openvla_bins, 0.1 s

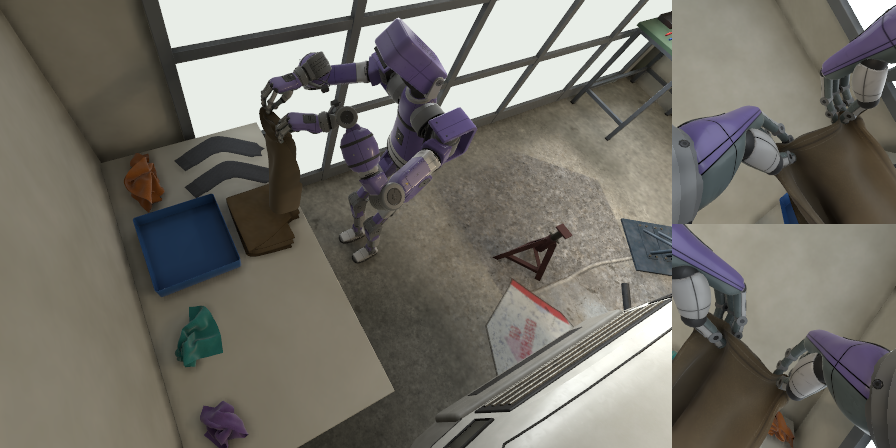R -225 -391 1284, -57 66 49, -61 5 -79, 0, tips 17 47 121, 26 57 126, 3 53 124, -13 50 122. L -176 -293 1237, -69 38 62, 71 19 68, 0, tips 22 -44 123, 31 -58 126, 4 -53 124, -12 -51 121. Base. Camera 1469, 15 -46 -87

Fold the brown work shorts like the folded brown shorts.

128 128 128 128 128 128 0 128 128 128 128 128 128 128 128 128 128 128 128 128 128 128 128 128 128 0 128 128 128 128 128 128 128 128 128 128 128 128 127 128 128
